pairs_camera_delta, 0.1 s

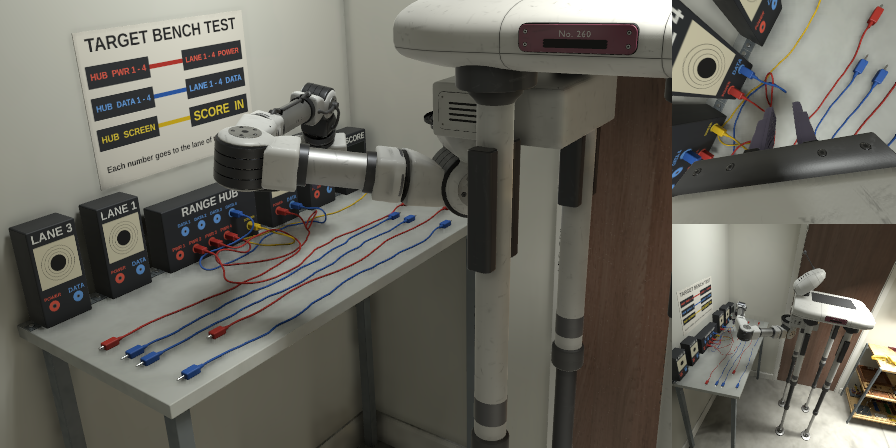R -30 -95 1631, 4 69 73, 100 -7 1, 25. Base. Camera 1450, -7 -93 -35

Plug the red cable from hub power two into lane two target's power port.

position x=+45 y=-16 z=+34 rotation rx=+0.6 ry=+7.9 rz=+3.0 | base forward=+0 left=+0 turn_left=+0.0
